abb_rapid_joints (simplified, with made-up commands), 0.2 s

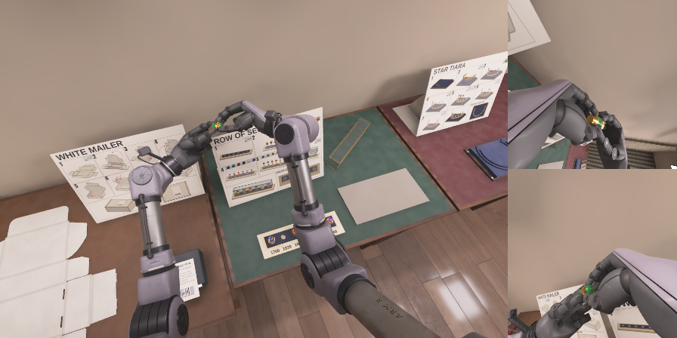R joints 30 -5 96 41 -68 36, 657 -61 380, 10 92 -39, 99 -10 2, 12, tips 15 34 124, 22 62 126, 5 60 126, -12 43 56, -28 40 51. L joints 31 -9 76 74 -57 56, 659 -33 370, 0 -92 40, -87 20 46, 14, tips 15 -32 124, 22 -62 125, 5 -61 125, -12 -43 56, -28 -40 51. Torso joints 581. Base. Head -17 60. Camera 223 -20 877, 47 -15 -87, -30 -96 0
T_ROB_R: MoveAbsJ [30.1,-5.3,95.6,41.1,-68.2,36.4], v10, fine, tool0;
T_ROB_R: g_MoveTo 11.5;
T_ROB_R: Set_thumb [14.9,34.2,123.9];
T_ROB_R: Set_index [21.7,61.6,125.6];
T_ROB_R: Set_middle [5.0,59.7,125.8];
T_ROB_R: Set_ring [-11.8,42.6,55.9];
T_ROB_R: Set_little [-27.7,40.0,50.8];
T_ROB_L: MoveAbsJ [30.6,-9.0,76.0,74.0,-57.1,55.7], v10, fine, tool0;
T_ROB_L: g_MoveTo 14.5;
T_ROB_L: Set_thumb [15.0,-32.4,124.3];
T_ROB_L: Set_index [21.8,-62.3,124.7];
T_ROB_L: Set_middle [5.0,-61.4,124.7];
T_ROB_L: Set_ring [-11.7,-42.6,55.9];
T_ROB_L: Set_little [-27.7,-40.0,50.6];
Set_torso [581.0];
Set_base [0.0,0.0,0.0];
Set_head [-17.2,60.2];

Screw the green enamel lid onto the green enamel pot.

T_ROB_R: MoveAbsJ [33.5,-9.5,95.4,26.6,-79.8,55.5], v300, fine, tool0;
T_ROB_R: g_MoveTo 0.0;
T_ROB_R: Set_thumb [16.6,45.3,120.9];
T_ROB_R: Set_index [21.7,54.6,123.5];
T_ROB_R: Set_middle [5.0,53.8,123.0];
T_ROB_R: Set_ring [-11.6,42.7,56.4];
T_ROB_R: Set_little [-27.5,40.2,51.5];
T_ROB_L: MoveAbsJ [29.3,-8.8,73.6,85.0,-50.1,35.4], v300, fine, tool0;
T_ROB_L: g_MoveTo 0.3;
T_ROB_L: Set_thumb [15.9,-42.5,121.1];
T_ROB_L: Set_index [21.8,-58.3,123.7];
T_ROB_L: Set_middle [5.0,-56.5,122.8];
T_ROB_L: Set_ring [-11.6,-42.1,56.0];
T_ROB_L: Set_little [-27.4,-39.8,51.0];
Set_base [0.0,-0.1,0.0];
